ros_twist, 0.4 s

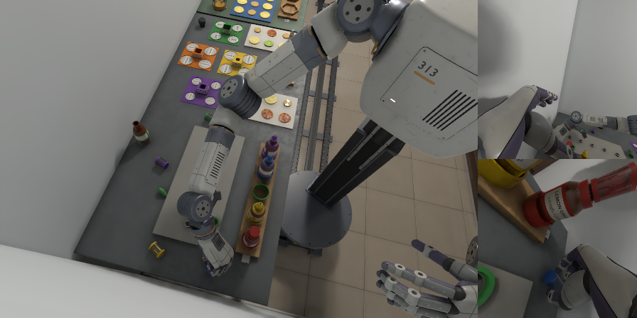R 629 -144 22, 49 10 -87, -20 98 0, 17, tips 15 24 124, 15 68 126, 7 44 74, -10 40 66, -21 39 59. L 425 113 413, -9 -85 -52, -85 34 -41, 96, tips 15 11 123, 21 -104 125, 4 -104 125, -13 -105 122, -28 -103 103. Base. Camera 662 -72 860, -37 -27 -89, -67 74 5

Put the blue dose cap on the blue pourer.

right_twist: {linear: {x: 0.001, y: 0.001, z: -0.003}, angular: {x: 0.00, y: -0.02, z: 0.00}}
right_gripper: {position: 0.000}
right_thumb: {thumb_x: 0.001, thumb_y: 0.011, thumb_z: 0.000}
right_index: {index_x: 0.000, index_y: -0.012, index_z: -0.002}
right_middle: {middle_x: 0.000, middle_y: 0.000, middle_z: 0.000}
right_ring: {ring_x: 0.000, ring_y: 0.000, ring_z: 0.000}
right_little: {little_x: 0.000, little_y: 0.000, little_z: 0.000}
left_twist: {linear: {x: 0.000, y: 0.000, z: 0.000}, angular: {x: 0.00, y: 0.00, z: 0.00}}
left_gripper: {position: 0.096}
left_thumb: {thumb_x: 0.000, thumb_y: 0.000, thumb_z: 0.000}
left_index: {index_x: 0.000, index_y: 0.000, index_z: 0.000}
left_middle: {middle_x: 0.000, middle_y: 0.000, middle_z: 0.000}
left_ring: {ring_x: 0.000, ring_y: 0.000, ring_z: 0.000}
left_little: {little_x: 0.000, little_y: 0.000, little_z: 0.000}
cmd_vel: {linear: {x: 0.000, y: 0.000}, angular: {z: 0.000}}
